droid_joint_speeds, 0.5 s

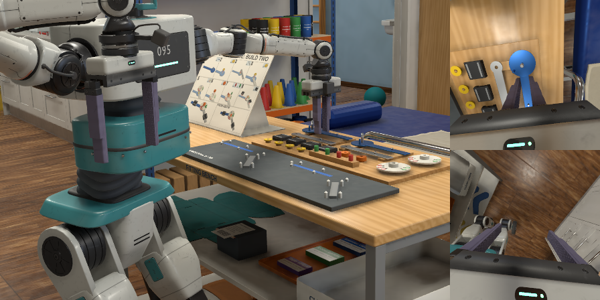R joints -10 111 32 129 -61 93 -133, 303 -319 239, 0 0 -100, 0 -100 0, 128. L joints 101 106 -109 58 92 -81 109, 172 776 36, 0 0 -100, 40 92 0, 23. Torso joints 335. Base. Camera 1107 -1222 522, -53 81 -24, 84 54 -4

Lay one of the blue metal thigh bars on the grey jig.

[0.00, 0.00, 0.00, 0.00, 0.00, 0.00, 0.00, 0.00, -0.08, 0.11, 0.38, 0.38, -0.16, -0.28, -0.17, 1.00, 0.000, 0.000, 0.000, 0.000]
